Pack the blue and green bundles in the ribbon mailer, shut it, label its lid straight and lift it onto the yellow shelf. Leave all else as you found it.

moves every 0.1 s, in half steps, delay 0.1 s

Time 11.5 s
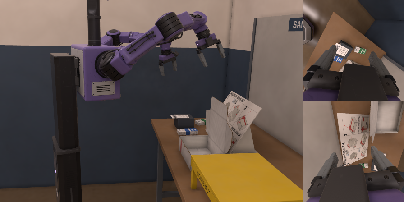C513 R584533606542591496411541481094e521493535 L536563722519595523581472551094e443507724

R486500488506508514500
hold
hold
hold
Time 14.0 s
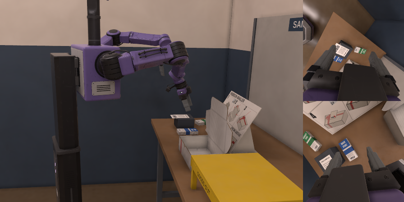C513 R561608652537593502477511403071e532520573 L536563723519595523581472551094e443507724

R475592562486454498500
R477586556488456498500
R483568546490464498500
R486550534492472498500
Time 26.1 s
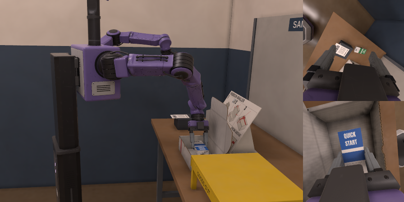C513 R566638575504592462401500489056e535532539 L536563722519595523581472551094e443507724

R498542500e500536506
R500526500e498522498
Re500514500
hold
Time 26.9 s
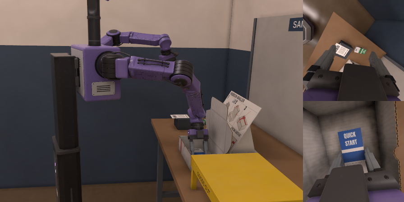C513 R566647575505593462401500489056e536539541 L536563722519595523581472551094e443507724

hold
R500500500
R500496500
R500474500
R500446500
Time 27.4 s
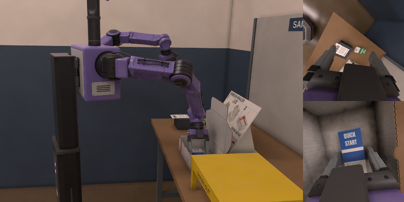C513 R566647575504593463401500489074e535539541 L536563722519595523581472551094e443507724

R500410500
R500386500
R500370500
R500364498500500502500
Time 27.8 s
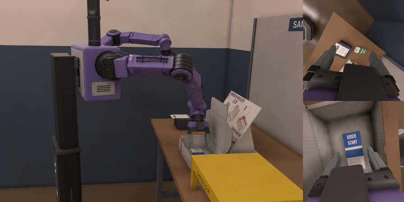C513 R566634576505593463401501489074e535531537 L536563722519595523581472551094e443507724

R500362498
R498362498
R498364500
R498364500
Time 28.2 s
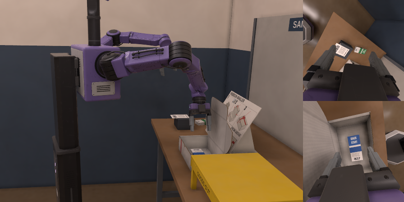C513 R566611575505593464401501488074e531518530 L536563722519596523581472551094e443507724

R500364500
R500362500
R500364500
R500368500
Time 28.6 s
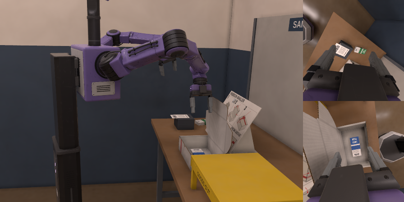C513 R566588575505593464401500488074e526507527 L536563722519595523581472551094e443507724

R500388500
R500414500
R500450498
hold
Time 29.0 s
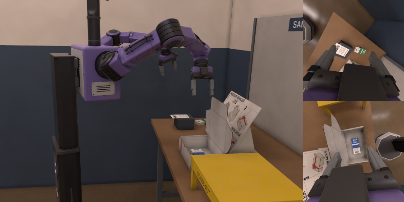C513 R566568575505593463401500488074e521498526 L536563722519595523581472551094e443507724

hold
R500500500
hold
B500500501
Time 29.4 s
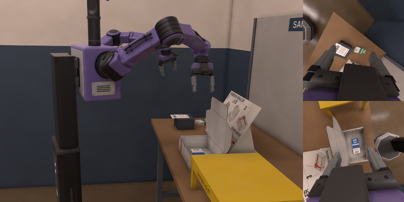C513 R566565575504593463401500489074e520497526 L536563722519595523581472551094e443507724

B503500507
B508500518
B515500533
R504502506 L502504506 B521501547
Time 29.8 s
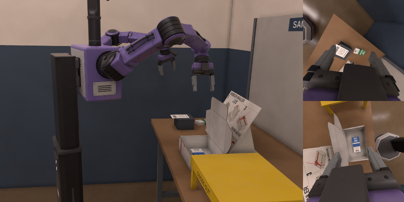C513 R568565580505593463401500486074e522497528 L534563726518595524580471553094e442507725

R504502510 B526501559
L498504508 B530502568
B534502575
R498498502 B536503581
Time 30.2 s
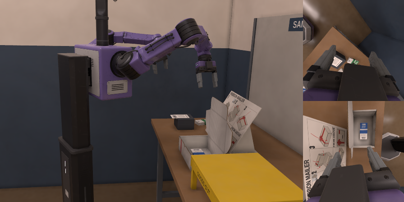C513 R581565616512593465406500467074e547497558 L518563752513595527568472568094e427507733

L498500502 B536503582
B536503581
B535503576
B532502570
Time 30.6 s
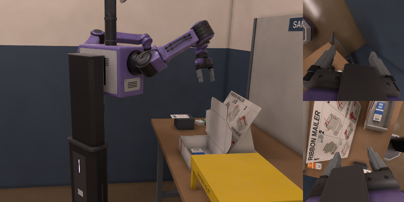C513 R585565654519593468414500449074e562497585 L497564775507595529553472580094e413507738

B528502562
B524501552
R500498494 L500496494 B518501541
R500498494 L502498496 B512501526
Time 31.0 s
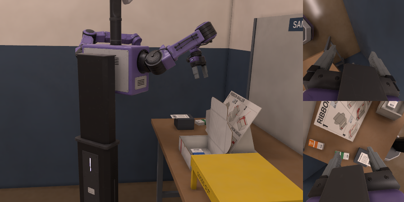C513 R584565686524593471424500435074e572497617 L476564791503596529539472588094e399507740

B505500513
R500498490 L504496494
R502500492
hold
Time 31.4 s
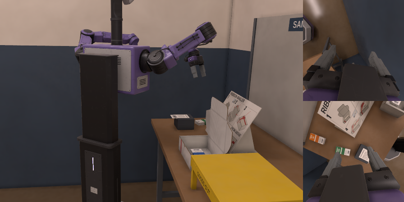C513 R583565692525593472426500433074e574497625 L472564793502596530536472589094e395507740

hold
hold
hold
hold
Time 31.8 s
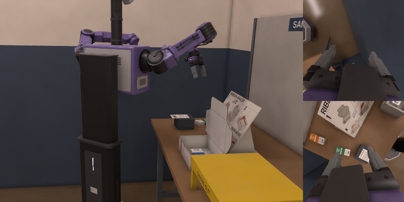C513 R583565691525593472426500433074e574497624 L472564793502596530536472589094e396507740

hold
hold
hold
hold
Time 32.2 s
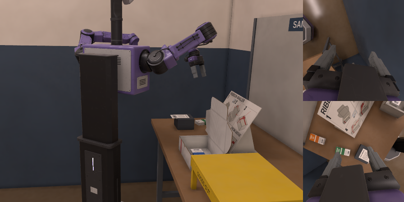C513 R583565691525593472426500433074e574497624 L472563793502595530536472589094e396507740

R504512506500492502500
R508528510502482506500
R514550518502470510500
R518566526504464512500
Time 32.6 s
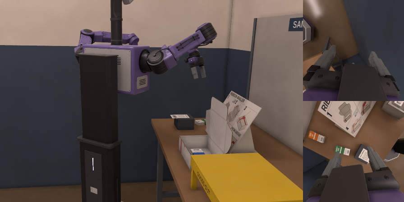C513 R584568692525593474430499428074e575498625 L472563793502595530536472589094e396507740

R522578530504458514500
R522584534504458514503
R524588534504456514500
R524590536504456514500
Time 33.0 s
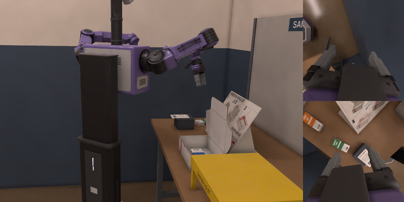C513 R587581697523596481450495414077e578504627 L472563793502595530536472589094e396507740

R526594536504456516500
R524594536504456516505
R526596536506456516500
R524596536506456514500
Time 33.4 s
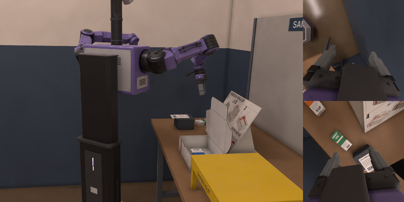C513 R592599704517598489477493403082e581514632 L472563793502595530536472589094e396507740

R524594536506456514500
R524592536506456514503
R524590536506456514500
R522588534506456514500
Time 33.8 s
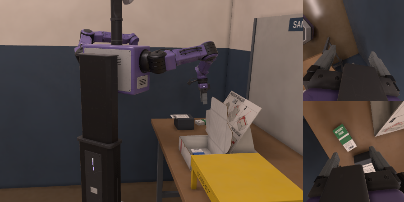C513 R596613710511599495500494400085e581521636 L472563793502595530536472589094e396507740

R520582532504456514500
R518576528504458514500
R514560522504464512500
R510544516504472510500
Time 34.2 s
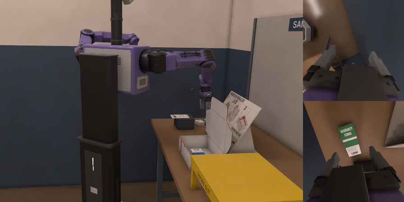C513 R599627715503600498526497403085e580532643 L472563793502595530536472589094e396507740

R506524510
R502510504502492502500
hold
R500500500
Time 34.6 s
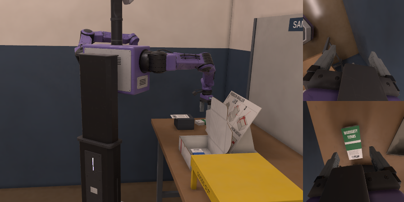C513 R600632716500600500535500406085e578537646 L472563793502595530536472589094e396507740

hold
hold
R500522500500500500497
R500544500
R500570500500500500496
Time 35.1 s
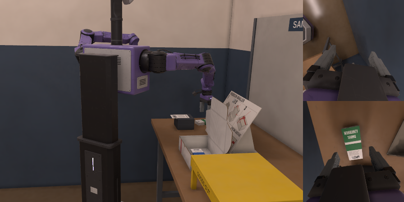C513 R600633716500600500536500407082e578537646 L472563793502595530536472589094e396507740

R500578502500500500494
R500574500
R498558500
R500534500
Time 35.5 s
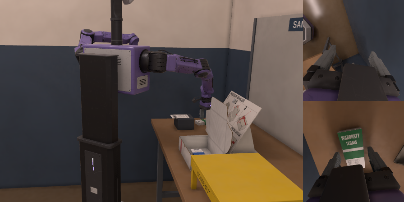C513 R600647717500600499536500407076e575547650 L472563793502595530536472589094e396507740

R498516500
hold
hold
hold
R500500500500500500466
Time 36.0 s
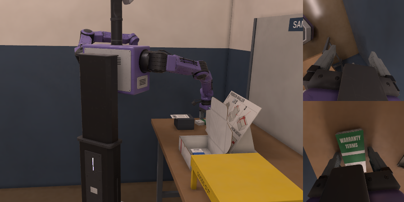C513 R600649717500600500536500407076e574549651 L472563793502595530536472589094e396507740

hold
hold
hold
hold
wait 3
